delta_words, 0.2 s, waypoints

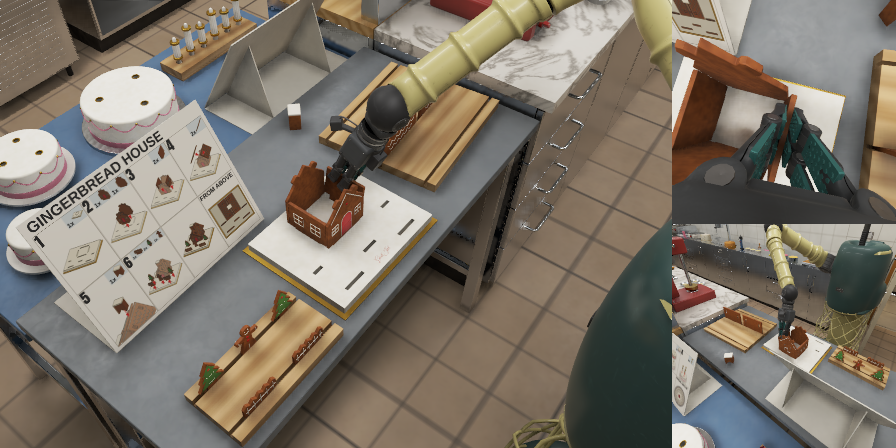R 0 989 985, -39 91 12, 62 16 77, 7. Camera 1082, -1 76 65, 100 1 0

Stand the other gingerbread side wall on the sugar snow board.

R left 3 down 2 near 4 tipaway 3 tipright 2 open 1
